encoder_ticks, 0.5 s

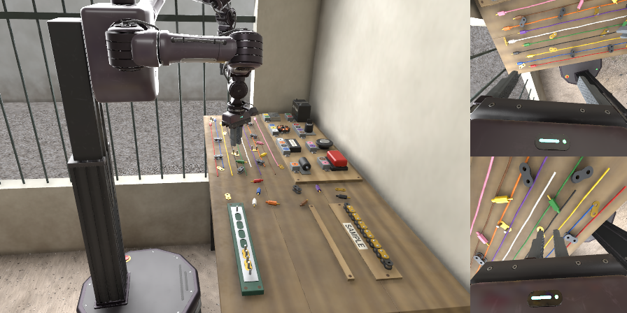R joints 90 8 -110 93 -71 -1 50, 414 18 69, 0 -1 -100, -82 -57 1, 17. L joints 149 55 -139 118 -79 28 -59, 418 293 288, 0 0 -100, -36 -93 0, 110. Torso joints 805. Base. Camera 158 -1169 596, 19 88 -44, 98 -20 2
3075,2141,802,3112,1244,2037,2622,17,3739,2670,468,3387,1150,2365,1373,110,805,0,0,2048

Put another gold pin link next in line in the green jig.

3050,2064,781,3022,1269,2041,2580,17,3737,2669,468,3387,1152,2364,1375,110,806,0,0,2048
